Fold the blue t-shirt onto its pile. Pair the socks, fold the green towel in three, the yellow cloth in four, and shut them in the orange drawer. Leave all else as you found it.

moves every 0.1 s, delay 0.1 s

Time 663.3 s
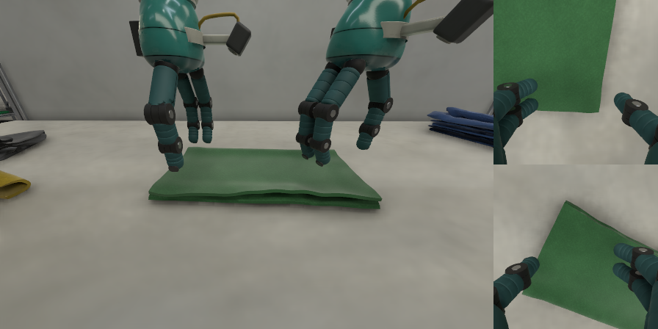C525 R529517308499600501408499461076t500454646i512546647m488547647e602463294 L476517310500600500497500400080t500549646i512453647m488452647e403453299 E500525

R501499496500518500500t500510499i500491500m500491500 L499498497501500500500t500497500i500503500m500503500
R501499497501518500500t500499500i500499500m500499500 L499499498501500500500t500495500i500503500m500503500
R501499498501518500500t500507499i500493499m500493499 L499500498501500500500t500488499i500509499m500509499
R501499497501518500500t500498500i500502500m500501500e501495499 L499500498501500500500t500501500i500501500m500501500
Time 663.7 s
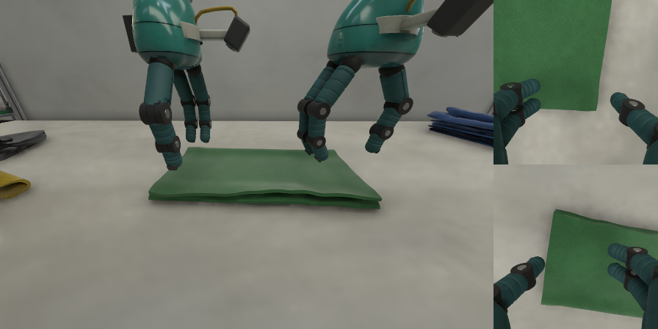C525 R529517306499600502401499484068t500457646i512542647m488543647e603463293 L476517309500600502497502400072t500544646i512456647m488455647e403453298 E500525

R501500497501518499500t500500499i500500499m500499500 L500500497501500500500t500493499i500507499m500508499
R500500498501518500500t500498500i500502500m500501500 L500500497501500500500t500503500i500498500m500499500
R499501498501518501500i500499500 L500500497501500500500t500501500i500499500m500500501
R499500497501518502500i500500501 L500500498501500500500m500498500
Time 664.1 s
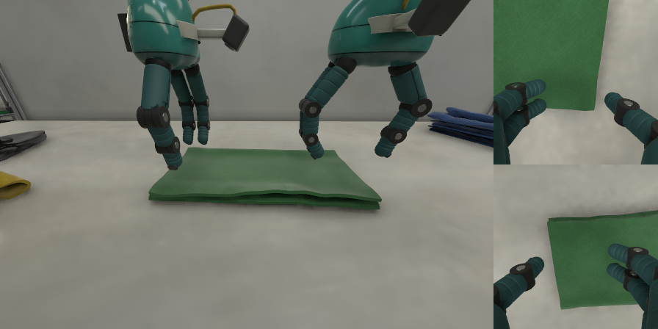C525 R530517305500600503401499512067t500457645i512541646m488541647e603462293 L476517308500600503497503400063t500540645i512460646m488460646e402453298 E500525

R499500497501518502500t500501500i500499500m500499500 L500501498501500500500t500500501i500501500m500501500
R499501497501519502500t500504500i500497500m500497500 L500501497502501500500t500499500i500501500
R498501497502519502500t500502500i500498500m500498500 L500501497
R498501497502518501500t500505500i500496500m500496500 L501501497501500500500t500496500i500503500m500503500
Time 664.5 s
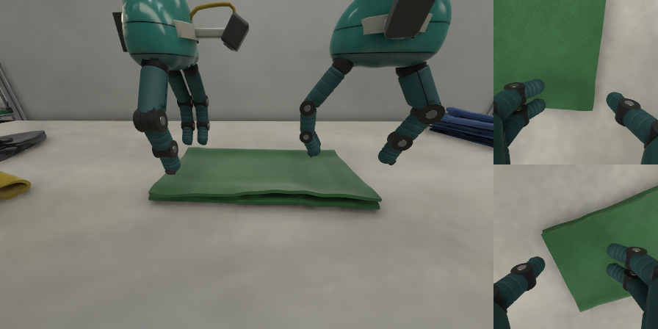C525 R529517304498600505408496540063t500459646i512540647m488540647e604462293 L476517307500600506496506400064t500541646i512460646m488460647e402452298 E500525

R498502497501518501500t500501500i500499500m500499500 L501502497501500500500t500498500i500502500m500502500
R498502498501519502500t500504500i500497500m500497500 L501502497502500499500t500495500i500504500m500504500
R498502497501519502500t500501500i500499500m500499500e498498501 L500502497t500499500i500502500m500502500
R497502497501519502500 L500501497501500500500m500501500
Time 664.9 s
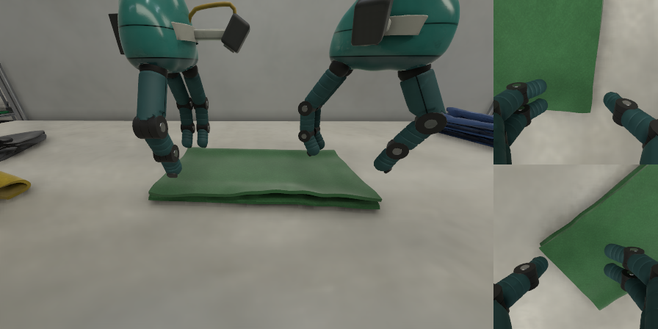C525 R528518303498600508424493564058t500462646i512537647m488538647e603463293 L476518306501600508496508400058t500537646i512463646m488463647e402453298 E500525

R497502497501519502500t500501500m500499500 L500501498501500500500t500499500m500501500
R497501498502518502500t500501500i500499500 L501502498502501500500t500499500i500501500
R498502498502518501500 L501503497i500500501
R498503497501518501500t500504500i500497500m500497500 L501503497501500500500t500496500i500503500m500503500
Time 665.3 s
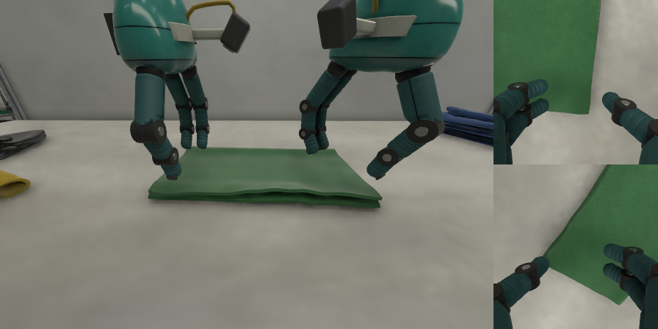C525 R527518302498599511445490583056t500463646i512537647m488537647e602462294 L476518305501599510495510401056t500537646i512463646m488464647e402453298 E500525

R497503497501519502500t500501500 L500503498502500500500t500498500m500502500
R497503498501519502500t500504499i500496499m500496499 L500503498t500496499i500504499m500504499
R498503499501519502500t500501500i500499500m500499500 L501503499501500500500t500499500i500501500m500501500
R498503499501519501500i500499500m500499500 L501503499501500500500i500501500m500501500e500497500
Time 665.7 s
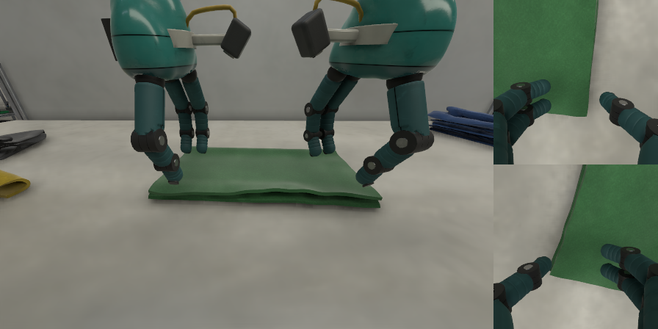C525 R526519301499599512475488596049t500467645i512533646m488534646e601464295 L477520304501599512495512401050t500533645i512466646m488467646e402454298 E500525

R498503499502518501500 L500503499502500500500
R498504499502518502500t500504500i500497500m500497500 L500503499t500496500i500503500m500503500
R499505499501517502500t500501500i500499500m500499500 L501505498501500500500t500499500i500501500m500501500
R499504500501511501500m500499500 L501504500i500501500
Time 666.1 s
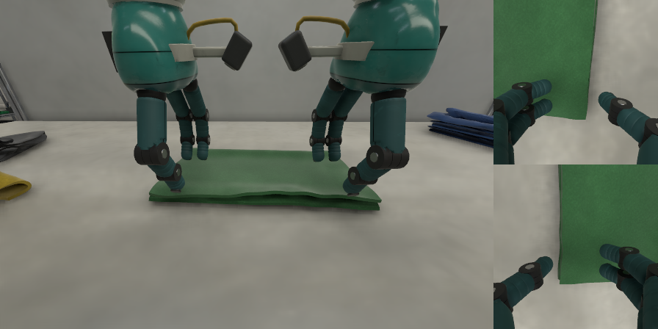C525 R525522301500599514499486599047t500468646i512532647m488532647e599466296 L477522303501599514495514401047t500532646i512468646m488468647e403454298 E500525

R499506500 L500505500
R499508499t500499500 L500507500t500501500
R499509499 L501508500
R499510500 L501509500
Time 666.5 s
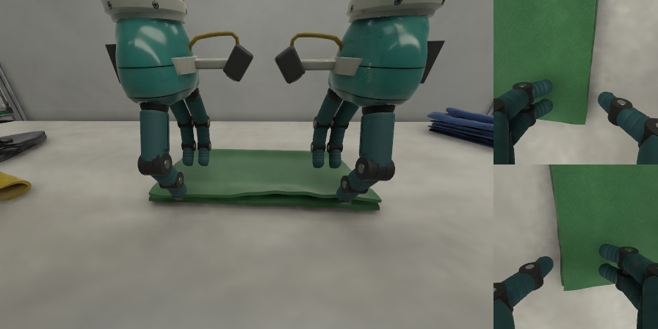C525 R525525300501599515506485599048t500467646i512532647m488532647e598469296 L477525303501599515495515401048t500533645i512468646m488468647e403456299 E500525

R500509501 L500509500
R500506500 L500505500
hold
L500500500
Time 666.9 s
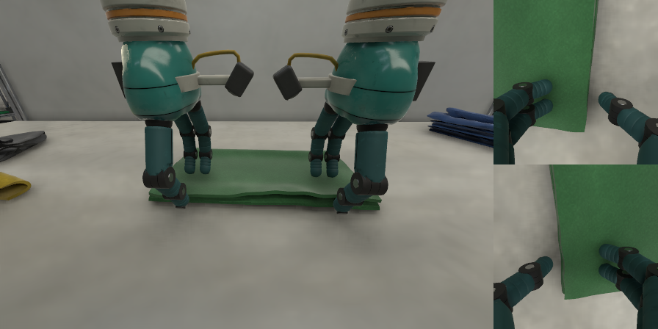C525 R525528300501599515506485599048t500467646i512532647m488532647e598470296 L477527303501599515495515401048t500533645i512468646m488468647e404458299 E500525

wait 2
R500501500 L500501500
R500502500 L500502500
R500503500 L500503500
R500503501
R500503501 L500502500
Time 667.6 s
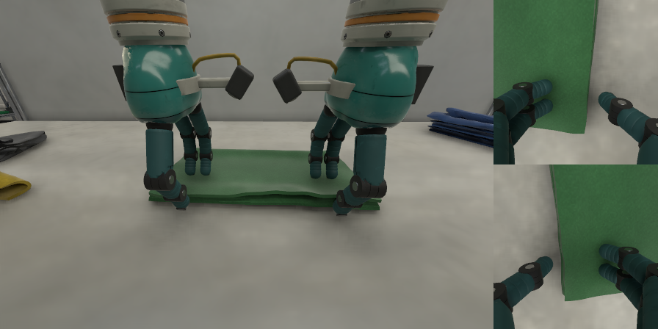C525 R525528300501599515506485599048t500467646i512532647m488532647e598471296 L477528303501599515495515401048t500533645i512468646m488468647e404458299 E500525

R500503500 L500502501
R500503500 L500503501
R500503501
R500503501 L500501500
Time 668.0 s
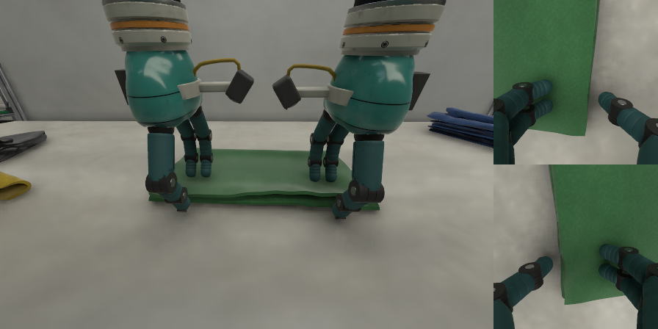C525 R525530301501599515506485599048t500467646i512532647m488532647e598472296 L477529303501599515495515401048t500533645i512468646m488468647e404459299 E500525

R500503500 L500501500
R500503500 L500502500
hold
hold
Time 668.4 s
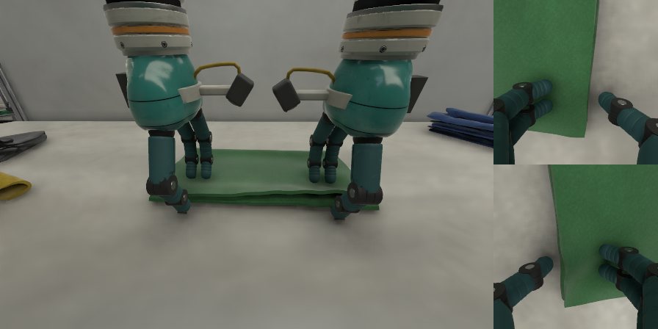C525 R525530301501599515505485599047t500467645i512532646m488532646e598472296 L477529303501599515495515401048t500533645i512468646m488468647e404459299 E500525

hold
R500503501t500502500i500499500m500499500 L500501501t500498500i500501500m500502500
R500503502t500508499i500494499m500494499 L500502502t500492498i500506499m500506499
R500502503t500516496i500488498m500488498 L500501503t500496500i500505500m500505500
R500502503t500525491i500480495m500480495 L500500503t500494499i500504499m500505499
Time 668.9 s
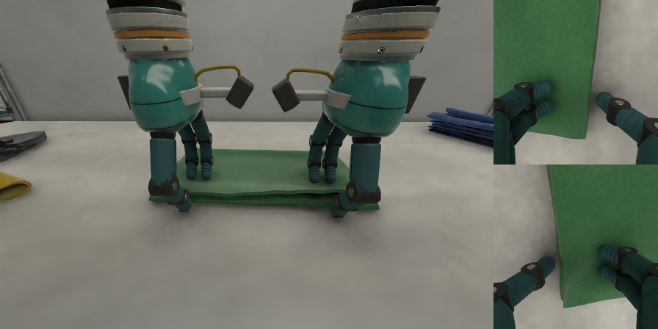C525 R525530302501599515506485599035t500475644i512527646m488527646e598472296 L477530304501599515495515401039t500528645i512471646m488471646e404459299 E500525

R500501503t500524491i500479494m500479494 L500500503t500487497i500510498m500511498
R501501502t500516495i500484496m500484496 L500500503t500499500i500500501m500501500
R501502502t500505500i500491499m500491499 L500501503t500490498i500508499m500509499
R501502503t500499503i500497501m500497501 L500501503t500481493i500516496m500516496
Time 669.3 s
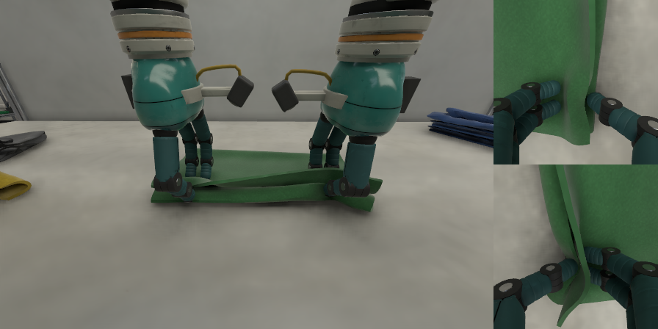C525 R525531303501599515506485599002t500493638i512513642m488512642e598472296 L477530305501599515495515401028t500522644i512476646m488477645e404459299 E500525

R501502503t500499502i500498501m500498501 L500502503t500473487i500523492m500523492
R501502503t500494504i500502502m500503502 L500502503t500480491
R501503504t500488506i500506503m500506503 L500502503t500488496i500512497m500514496
R501503504t500487506i500507503m500507503 L500501503t500493498i500508498m500509498
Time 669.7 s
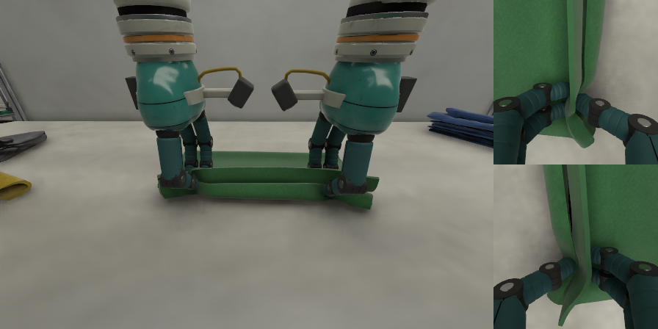C525 R525530304501599515505485599007t500488642i512513645m488513645e598472296 L477530307501599515495515401001t500506639i512489643m488488643e404460299 E500525

R501503503t500496503i500503502m500503502 L500502504t500490496i500511497m500512496
R501502504t500506498i500497500m500497500 L500502504t500491497i500510497m500511497
R501502504t500517493i500490497m500490497 L500502504t500487494i500513495m500514495
R501503504t500525487i500483493m500483493 L500502504t500486493m500515494
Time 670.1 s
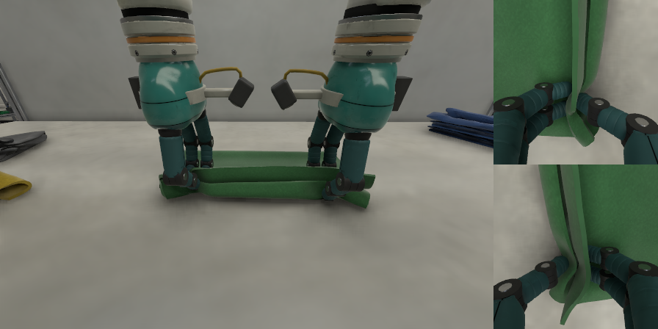C525 R525530305501599515506485599006t500488644i512512645m488511645e598472296 L477530308501599515495515401000t500507641i512489644m488489645e404460299 E500525

R501503503t500525485i500480491m500481491 L500502504t500481489i500518492m500519491
R501502503t500525485m500481491 L500502504t500480489m500520491
R501502504i500481491 L500502504t500479488i500519491
R501503504 L500502504
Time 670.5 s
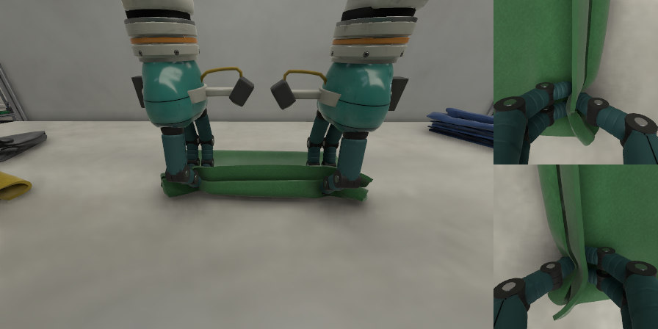C525 R525530306500599515505485599001t500491643i512509644m488509644e599472296 L477530309501599515495515401000t500506641i512490644m488490645e404460300 E500525

R501503503 L500502503
L500502502m500520490
Rm500482491
hold
L500503501
R501503501
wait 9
R501498502 L500497502
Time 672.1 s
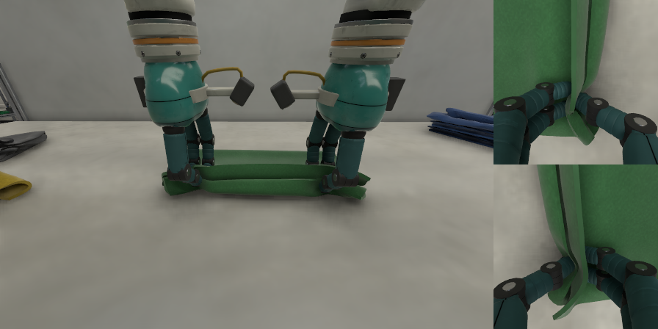C525 R525530307500599515505485599001t500491643i512509644m488509644e599472296 L477530309501599515495515401000t500506641i512490644m488490645e404460300 E500525

R501492503 L500491503
R501488503 L500488503
R501487502 L500487502
R500487501 L499487501t500479487
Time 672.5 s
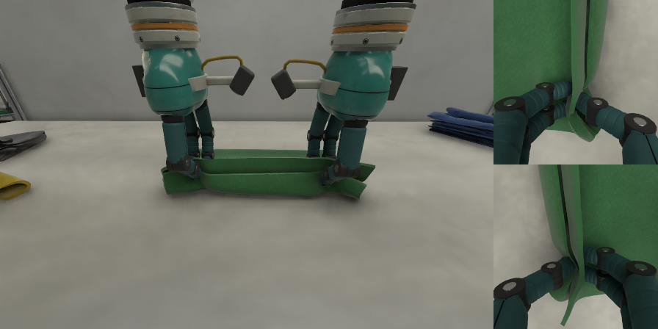C525 R525527307501599515506485599001t500491642i512509644m488509644e599470296 L477527310501599515495515401000t500506641i512490645m488490645e404458299 E500525

R500487501m500481491 L499487501
R500487502 L500487502i500520490
R501487502 L500488502
R500487502i500481491 L500488502
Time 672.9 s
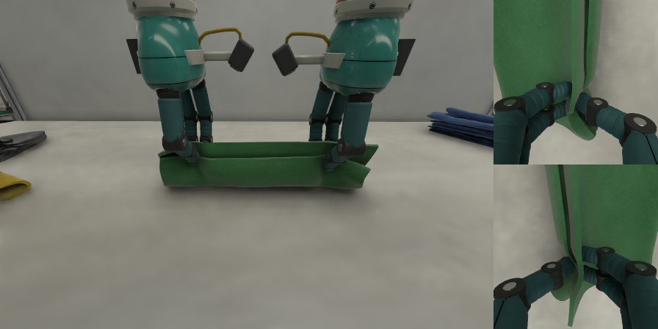C525 R525521308501599515505485599001t500491642i512509644m488509644e599466296 L477520311501599515495515401000t500506641i512490645m488490645e403454298 E500525

R500488502 L500488501
R500493501 L500492501
hold
R500500500
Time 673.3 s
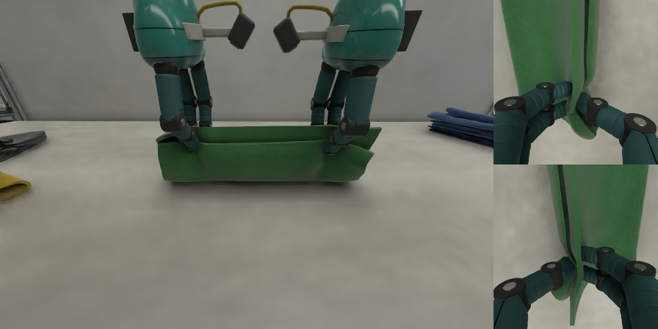C525 R525517309501599515505485599001t500491642i512509644m488509644e598464296 L477516311501599515495515401000t500506641i512490645m488490645e403452298 E500525

hold
R500499501e500503502 L499499500e498504500
R500493504 L499494503
R499487508 L498488507
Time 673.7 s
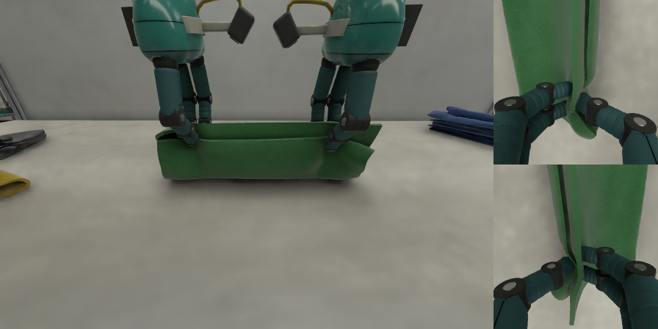C525 R525515309501599515505485599001t500491642i512509644m488509644e598463297 L477514312501599515495515401000t500506641i512490645m488490645e403451299 E500525

R498483510500500500500 L498483509
R498485509 L498486509
R499484509 L498485509
R498484510 L498484509
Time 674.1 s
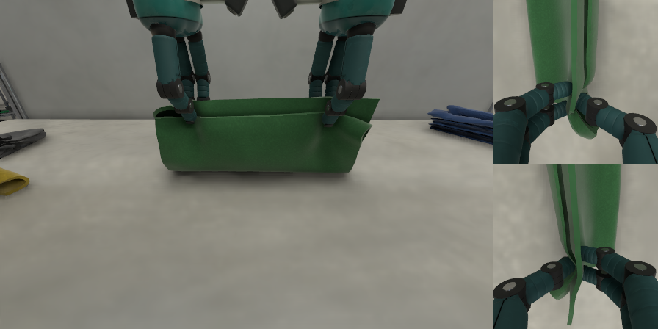C525 R524508313501599515505485599001t500491642i512509644m488509644e597460298 L477507315501599515495515401000t500506641i512490645m488490645e402449298 E500525

R498484509 L498484508
R498483509 L498483508
R498482510 L498483508
R498483510 L498483508
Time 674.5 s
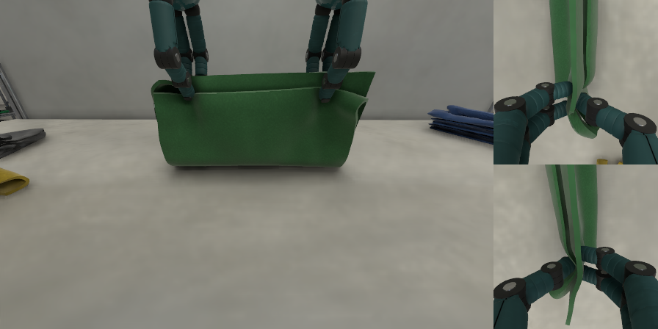C525 R523500318501599515505485599000t500491642i512509644m488509644e595457298 L476500319501599515495515401000t500506641i512490645m488490645e402446297 E500525

R499483509500499500500 L498483508501499500500
R498482509501498500500 L498482508
R498481510501498500500e495484500 L498482507501498500500
R498481510501498499500e498479498 L498481507501498500500
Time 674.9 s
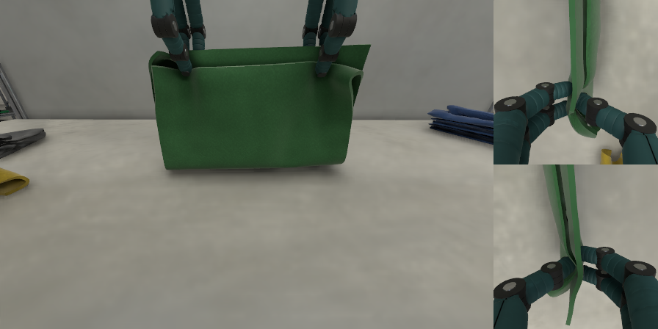C525 R522492322500599515503485599000t500491642i512509644m488509644e593453299 L475492322501599516497516401000t500506641i512490645m488490645e402442296 E500525

R498481509501498500500e497481498 L497481508502498500500e502488497
R498482508501498500500 L497483507
R499489505 L499489504501499500500
R500497502
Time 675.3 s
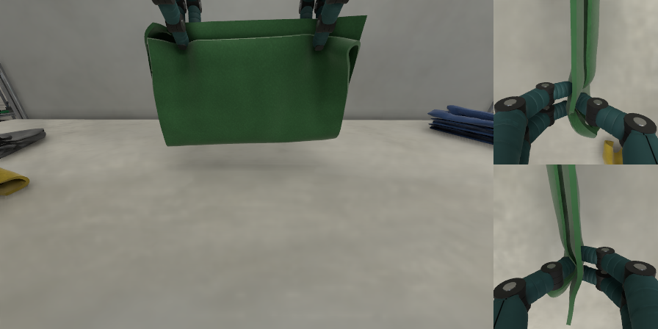C525 R521484326500599517500483599000t500491642i512509644m488509644e591445299 L474484325501598518499518402000t500506641i512490645m488490645e403438295 E500525

hold
hold
hold
R500500500
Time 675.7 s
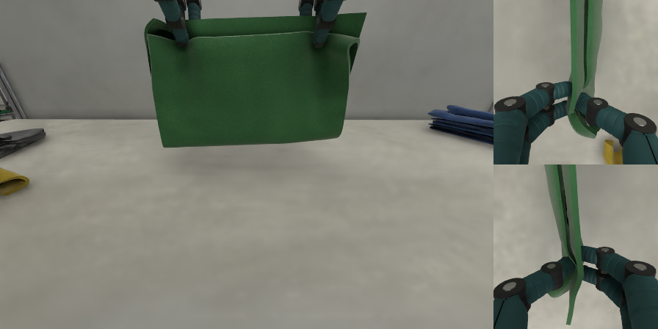C525 R521484326500599517500483599000t500491642i512509644m488509644e591445299 L474484326501598518500518402000t500506641i512490645m488490645e403438295 E500525

hold
B500499497
B501498491
L500499500 B502497484
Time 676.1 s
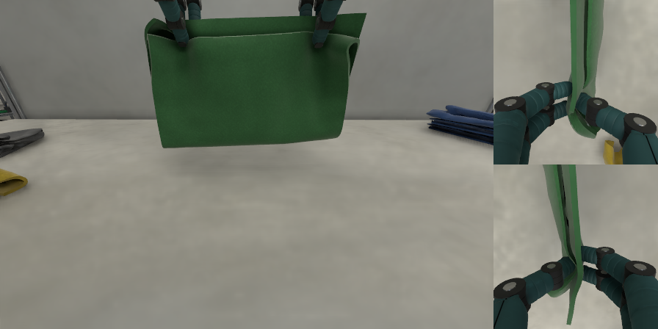C525 R521484326500599517500483599000t500491642i512509644m488509644e590445299 L474484325501598518499518402000t500506641i512490645m488490645e403438295 E500525

B502496477
B503495471
B503493464
Lm500520490 B504492459
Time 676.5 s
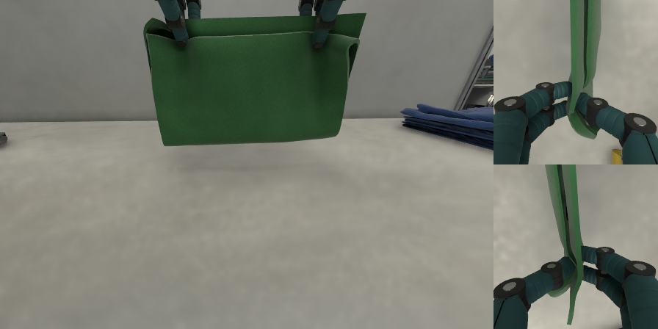C525 R521484326500599517500483599000t500491642i512509644m488509644e589445300 L474484325501598518499518402000t500506641i512490645m488490645e401438294 E500525

B505491454
B505490448
B505489442
B506488438
